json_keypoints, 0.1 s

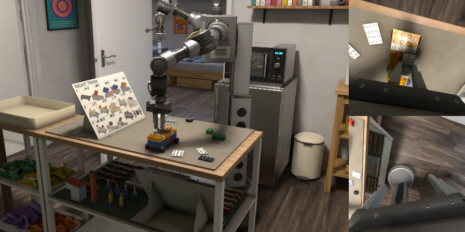R 404 -215 351, 0 0 -100, 0 -100 0, 110. L 399 689 103, 0 0 -100, 86 -51 0, 25. Base. Camera 376 2264 637, -3 -96 -29, -100 3 0
{"right": {"points": [403.6, -215.2, 471.3, 403.7, -150.2, 351.3, 403.5, -280.2, 351.3]}, "left": {"points": [399.4, 688.9, 223.4, 418.2, 677.1, 103.4, 379.8, 700.1, 103.4]}, "base": [0.0, 0.0, 0.000]}

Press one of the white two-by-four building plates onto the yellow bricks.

{"right": {"points": [403.5, -215.3, 471.3, 403.6, -150.2, 351.3, 403.5, -280.2, 351.3]}, "left": {"points": [396.5, 690.4, 222.0, 411.0, 681.3, 102.0, 381.2, 699.1, 102.0]}}
